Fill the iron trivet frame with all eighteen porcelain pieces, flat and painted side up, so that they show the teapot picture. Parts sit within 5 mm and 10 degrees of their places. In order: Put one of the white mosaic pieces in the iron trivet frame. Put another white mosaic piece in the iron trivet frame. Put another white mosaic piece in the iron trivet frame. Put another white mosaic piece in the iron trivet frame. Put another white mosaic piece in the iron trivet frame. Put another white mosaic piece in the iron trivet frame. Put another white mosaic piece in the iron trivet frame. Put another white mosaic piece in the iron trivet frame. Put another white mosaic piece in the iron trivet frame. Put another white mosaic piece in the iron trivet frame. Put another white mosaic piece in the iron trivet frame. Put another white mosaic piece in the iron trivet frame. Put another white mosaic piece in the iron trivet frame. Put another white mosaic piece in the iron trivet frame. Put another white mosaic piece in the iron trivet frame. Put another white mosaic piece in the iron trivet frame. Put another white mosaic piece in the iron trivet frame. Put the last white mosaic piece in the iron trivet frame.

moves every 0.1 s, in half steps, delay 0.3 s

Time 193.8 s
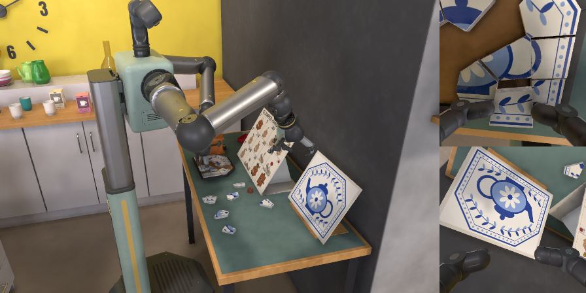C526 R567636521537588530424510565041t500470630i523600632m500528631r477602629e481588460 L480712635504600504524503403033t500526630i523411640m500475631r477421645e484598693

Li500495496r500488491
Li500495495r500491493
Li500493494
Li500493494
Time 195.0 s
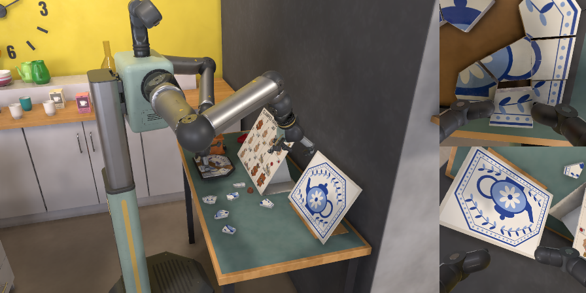C526 R567636521537588530424510565041t500470630i523600632m500528631r477602629e481588460 L481713635506600504524503403033t500526630i523396628m500475631r477397628e484599693

hold
hold
L498500499
hold
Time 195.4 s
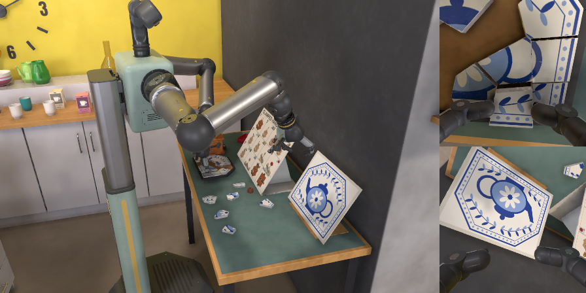C526 R567636521537588530424510565041t500470630i523600632m500528631r477602629e481588460 L481714635508600504524502403033t500526630i523396628m500475631r477397628e484600693

L498504501
L498506501
L501504502
L504502501
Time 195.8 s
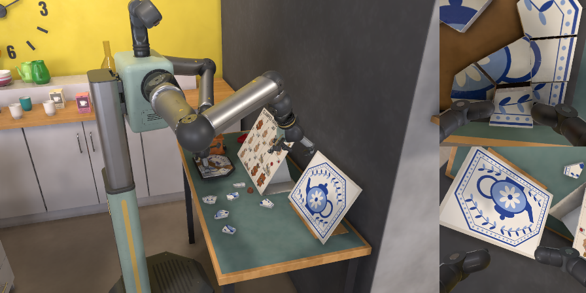C526 R567636521537588530424510565041t500470630i523600632m500528631r477602629e481588460 L481714635508600504524502403033t500526630i523396628m500475631r477397628e484600692

L502504501
L499506502
L498504501
L496502501
